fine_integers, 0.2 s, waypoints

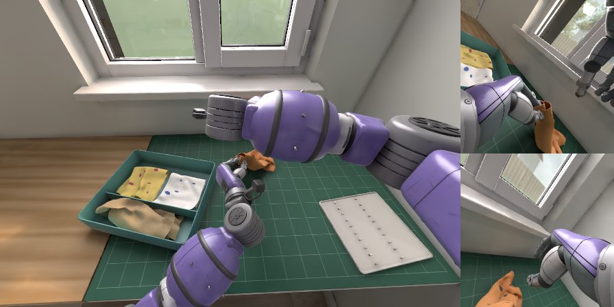R 586 -59 212, 37 -20 -91, 76 -49 42, 42, tips 15 18 125, 21 75 125, 4 75 125, -12 76 121. L 542 -18 106, 85 -44 -30, -46 -89 0, 0, tips 15 -38 125, 22 -51 126, 2 -48 125, -12 -47 122. Base. Head 2 45. Camera 168 3 514, 71 3 -71, 4 -100 0
58605,-5869,21180,24131,13299,3253,4238,1523,1779,12481,2085,7521,12540,365,7514,12532,-1207,7610,12139,54167,-1792,10568,22566,-5601,16661,0,1458,-3840,12464,2150,-5150,12601,208,-4765,12527,-1241,-4737,12191,0,0,0,363,7838

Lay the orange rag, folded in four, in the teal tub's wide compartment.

58839,-6645,23339,24607,14037,3142,4312,1512,1793,12481,2074,7507,12607,369,7521,12528,-1292,7601,12160,54143,-1768,10582,22567,-5601,16663,40,1969,-7343,10690,1869,-2892,11487,472,-3865,12034,-1241,-4744,12196,49,-51,3,341,7838
